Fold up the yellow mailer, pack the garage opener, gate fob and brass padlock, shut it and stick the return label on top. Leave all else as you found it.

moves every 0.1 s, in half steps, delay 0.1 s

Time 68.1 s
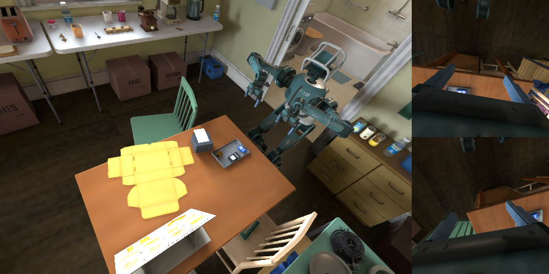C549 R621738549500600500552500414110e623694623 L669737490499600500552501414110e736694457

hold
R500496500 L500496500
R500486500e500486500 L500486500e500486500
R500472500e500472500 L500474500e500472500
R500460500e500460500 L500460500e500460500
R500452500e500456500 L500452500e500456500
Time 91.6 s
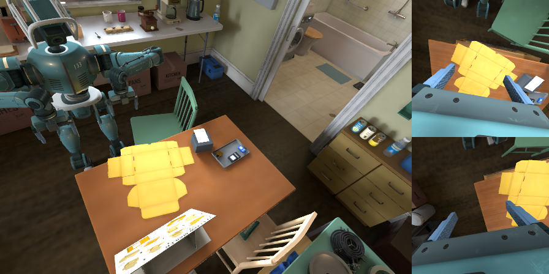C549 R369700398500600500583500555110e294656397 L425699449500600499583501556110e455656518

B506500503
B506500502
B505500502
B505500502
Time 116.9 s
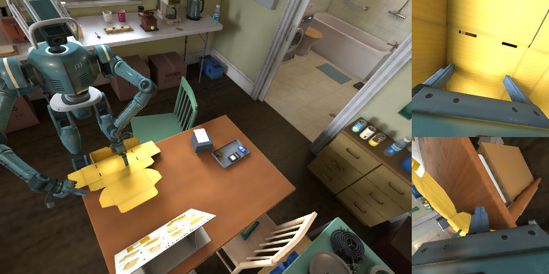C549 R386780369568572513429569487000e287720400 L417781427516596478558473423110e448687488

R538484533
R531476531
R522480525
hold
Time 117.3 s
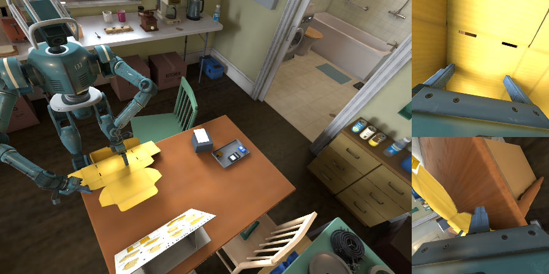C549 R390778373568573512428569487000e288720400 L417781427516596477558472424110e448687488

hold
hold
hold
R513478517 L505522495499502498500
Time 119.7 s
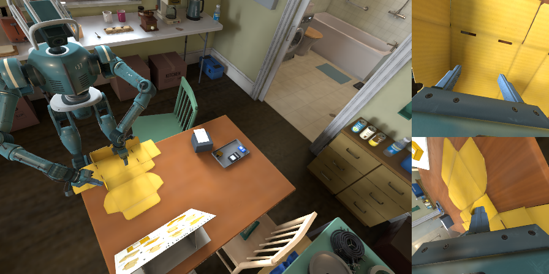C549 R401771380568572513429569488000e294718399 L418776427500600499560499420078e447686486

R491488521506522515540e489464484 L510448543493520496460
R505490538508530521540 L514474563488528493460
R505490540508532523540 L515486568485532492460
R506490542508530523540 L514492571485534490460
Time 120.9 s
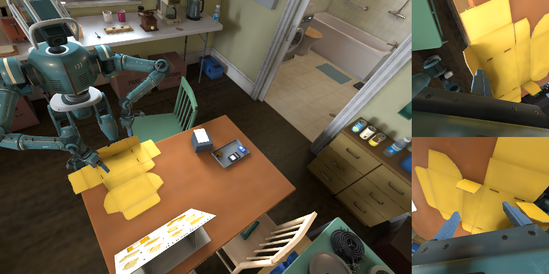C549 R398763399535594496416533543101e304706396 L422764462508594468499468405000e462681531

R505502540508532523500 L488526539485534492500e494534574
R509512539508532523500 L493530535487532491500e489530565
R510524537508530523500 L494538524488528493500e488530547
R512524534510530522500 L501550498492518494500e497528505
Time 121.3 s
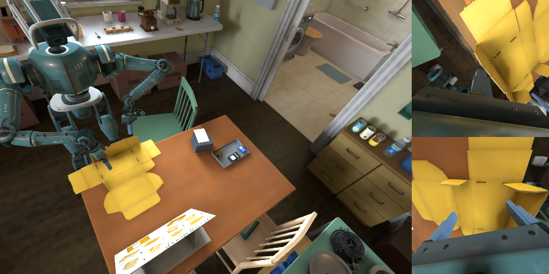C549 R399763408518598495424517563110e315705398 L420769470505590457474460412000e461688545

R510530535510530520500 L510562476495508497500
R510544526507524517500 L514554467
R505560519504516513500 L511542472500500500500
R503564510502508506500 L506522484
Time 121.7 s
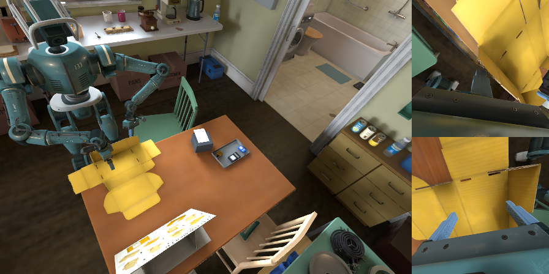C549 R402770414503600499437502578110e326708404 L421781467504588453466457417000e461694542

R501564504
R500554500
R502538499500500500500
R500530500
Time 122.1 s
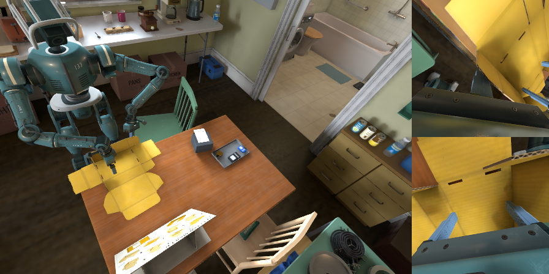C549 R402783416500600500440500580110e328714409 L422783465504588453466457417000e461696539

R500528500
R498524501
hold
hold
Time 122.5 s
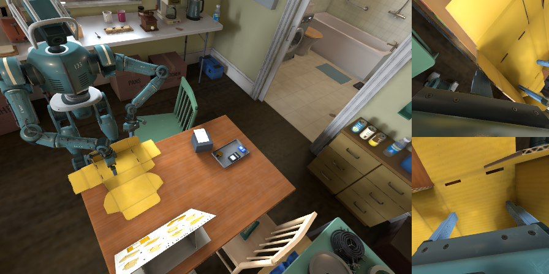C549 R402785416500600500441500580110e329715410 L421783465504588453466457417000e461695539

hold
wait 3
L503502497
hold
hold
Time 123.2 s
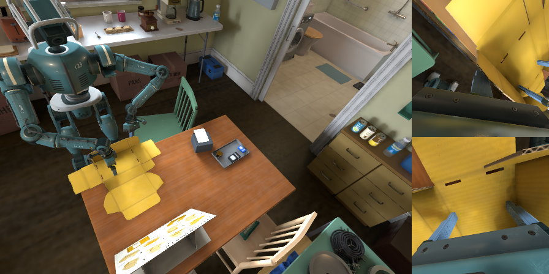C549 R402785416500600500441500580110e329715410 L422783465504588453466457417000e461696539

hold
L514498498493496498500
R500522500 L526494497486492494500
L535488490
L535482478
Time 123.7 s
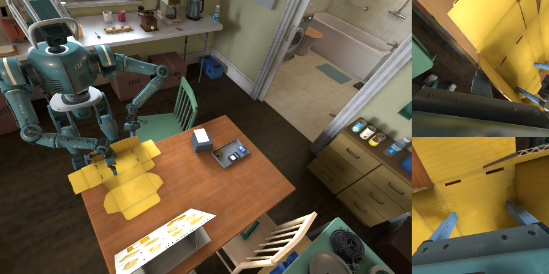C549 R402785416500600500441500580110e329715410 L424783465507586449467454418000e460696542

L533476462507502502500
L521474450514504506500
L506474440517506510500
L490478441517508510500e504468420
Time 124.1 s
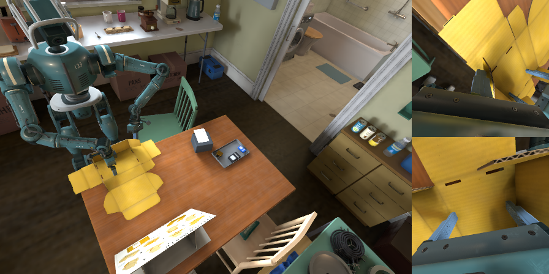C549 R402785416500600500441500581110e329715410 L430778458506587452467456417000e461692539

L471484448512506507500e502476425
L453490459507502504500
L440504473508502506500
L437514482510504507500
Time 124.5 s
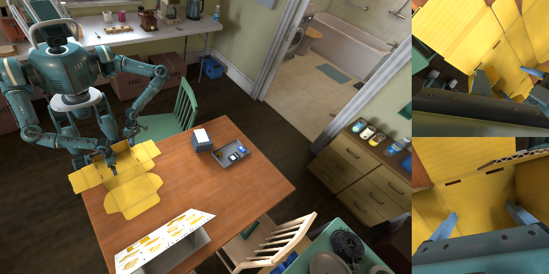C549 R402785416500600500441500581110e329716410 L424774448500591460466462414000e462687523

L446522494512504507500
L459522503510504506500
L476516505505502505500
L492508502
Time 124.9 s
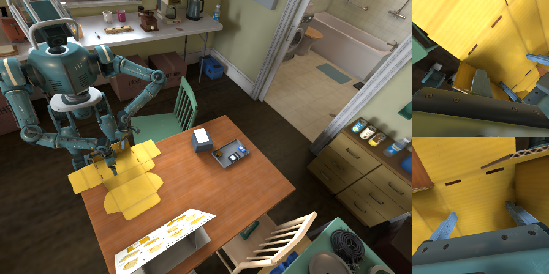C549 R402785416500600500441500581110e329715410 L413777446495594467465467412000e460690513

L512496497498500501500
L528486496493498498500
L546476502490496494500
L555470511487494491500
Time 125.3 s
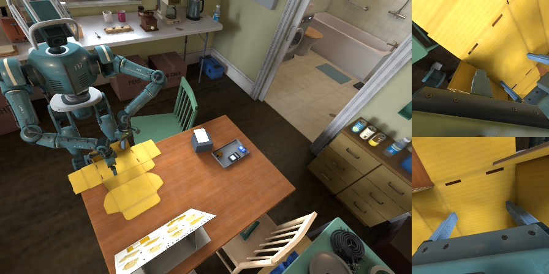C549 R402785416500600500441500581110e329715410 L415776446495594465465466413000e460689515

L554468528485494490500
L544470546483494490500
L529472558483494492500
L520474557484494494500
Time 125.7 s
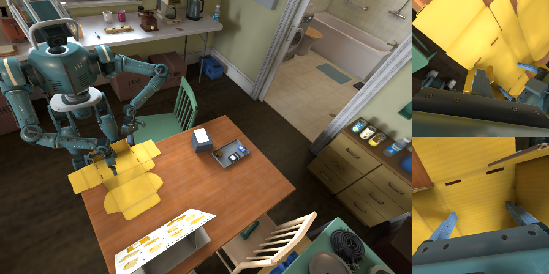C549 R402785416500600500441500581110e329715410 L425770452503589455466459415000e462687531

L537482521488500501500
L562492478491508511500
R498520501495500495500 L578494453492512517500
R499518498490500493500 L580492451491514519500e499488498
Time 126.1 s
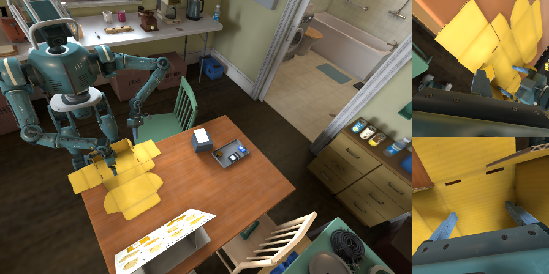C549 R402785416500600500441500581110e329715410 L432766457502585447466451420000e461686546

R499516498487500489500 L576492452490512517500e502498491
R499514498482500486500 L574496452490512517500e502514485
R499514498479500485500 L571500451492512517500e502528479
R499514498477500484500 L574510446490514517500e502550462
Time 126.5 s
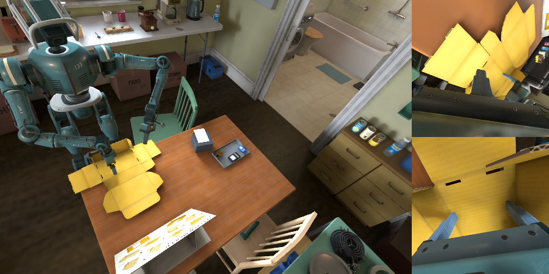C549 R402784416505600494441508580110e327715408 L449764447486580442467441426000e461685545

R499514498476500482500 L573526442488514518500e500556448
R499514498477500484500 L561548445490512515500
R501516496480500487500 L547562452493508510500
R501520496485500492500 L528566467e486564450
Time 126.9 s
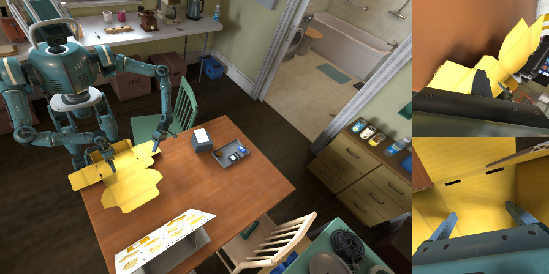C549 R402782416514597481442524578109e324715406 L463768436472574439468433434000e461696535

L512558478e485556469
Re496504501 L490536478500500500500e489536482
L470510473
L459486474
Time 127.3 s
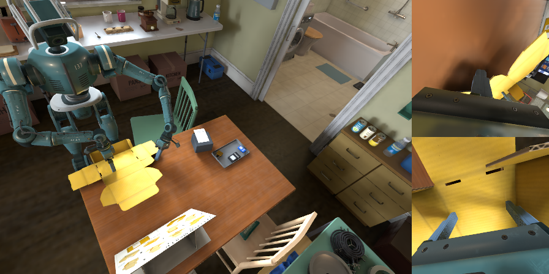C549 R402782416515596477443527577109e323714406 L466779430469572438468431435000e458707527

L461472480
R503526495499498498500 L447454475
R505528495504500499500 L442450477
L472466489
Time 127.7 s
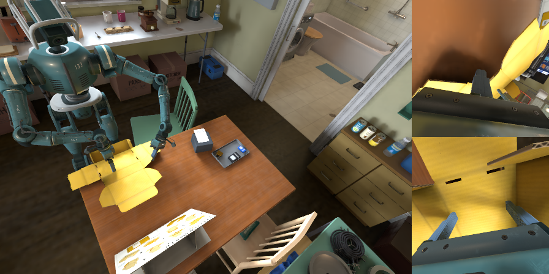C549 R402782416515597479442526577109e324714406 L458773426469572438468431435000e459704527

hold
hold
hold
hold
R502526493500502500500 L481498478
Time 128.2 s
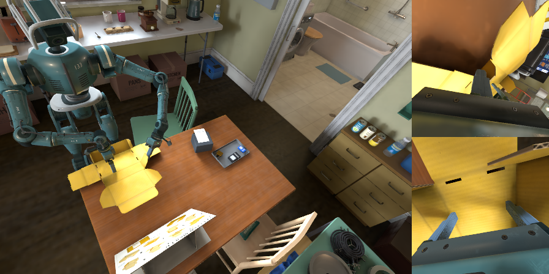C549 R402782416513597481442523578109e324714406 L454769425469572438468431435000e460702527

R502530493507502504500 L459498459e498492465
R503530495510500506500 L448512448
R501530496510502506500 L455530450
R501530496510502507500 L461548459
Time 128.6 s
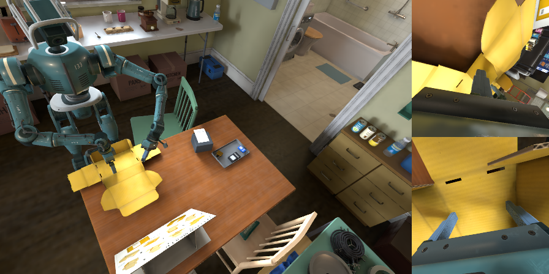C549 R402783416508599488441514579109e326714407 L447769419469572438468431435000e459701521

R501530496510502507500 L467556466
R499528498508502506500 L476554475
R499526498505502503500 L483544484
R499524498502502499500 L494528493
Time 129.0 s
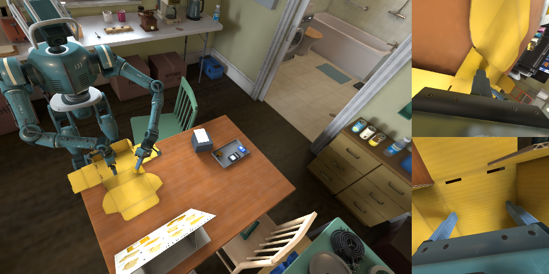C549 R402785416500600499440501580110e329715409 L440779411469572438468431435000e455708513

L497512497
L502502501
L508490508e510480506
L521472515e515472517
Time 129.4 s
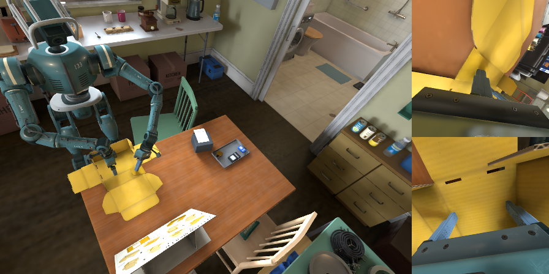C549 R402785416500600501440500580109e329715409 L440781411469572438468430436000e455709512

L533458522e517472531
L546458531
L555462539
L559468541
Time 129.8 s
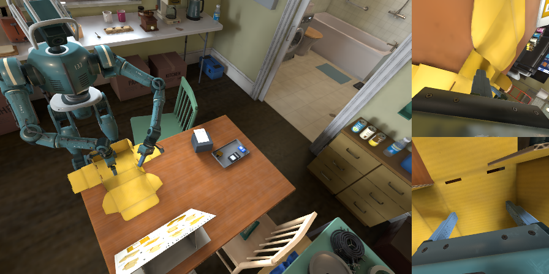C549 R402785416500600501440500580109e329715409 L446774415469572438468431435000e458704518

L555472539502498501540
L538474523511490501540
L518474505519478501540
L509474495523472502540e509448479
